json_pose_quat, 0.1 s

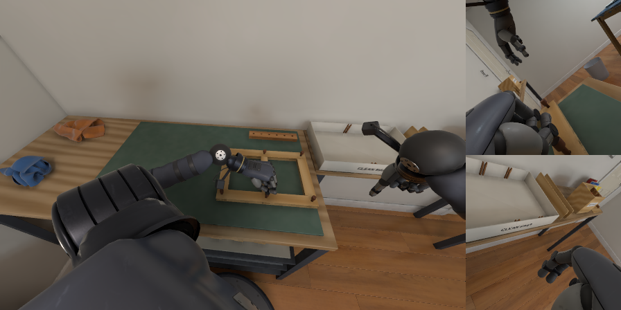R 569 -65 171, 0 0 -100, 94 -34 0, 57, tips 15 10 124, 24 82 125, 7 83 125, -10 41 66, -22 39 59. L 421 174 50, 25 -43 -87, -43 75 -50, 0, tips 35 -65 102, 20 -42 64, 6 -40 64, -10 -38 58, -22 -37 54. Base. Camera 107 56 561, 49 48 -73, 70 -71 0
{"right": {"position": [0.569, -0.065, 0.171], "rotation": [0.000, -0.819, -0.574, 0.002], "gripper": 0.057, "thumb": [0.015, 0.010, 0.124], "index": [0.024, 0.082, 0.125], "middle": [0.007, 0.083, 0.125], "ring": [-0.010, 0.041, 0.066], "little": [-0.022, 0.039, 0.059]}, "left": {"position": [0.421, 0.174, 0.050], "rotation": [0.067, -0.248, 0.934, -0.248], "gripper": 0.000, "thumb": [0.035, -0.065, 0.102], "index": [0.020, -0.042, 0.064], "middle": [0.006, -0.040, 0.064], "ring": [-0.010, -0.038, 0.058], "little": [-0.022, -0.037, 0.054]}, "base": [0.000, 0.000, 0.000]}

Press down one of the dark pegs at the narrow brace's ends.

{"right": {"index": [0.024, 0.083, 0.125], "middle": [0.006, 0.082, 0.125], "little": [-0.021, 0.039, 0.058]}, "left": {"position": [0.422, 0.175, 0.039], "rotation": [0.064, -0.248, 0.933, -0.254], "thumb": [0.035, -0.066, 0.102], "middle": [0.006, -0.039, 0.064]}}
